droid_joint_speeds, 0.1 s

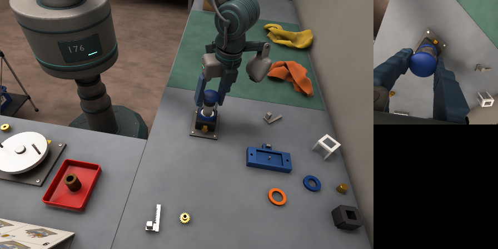R joints -24 57 70 1 53 41, 661 277 915, -1 0 -100, 31 95 0, 50. Torso joints 248. Camera 1029 -79 1390, -53 36 -77, 50 86 6

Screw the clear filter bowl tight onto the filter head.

[0.00, 0.02, -0.05, 0.03, 0.04, -0.05, 0.53, 0.000]
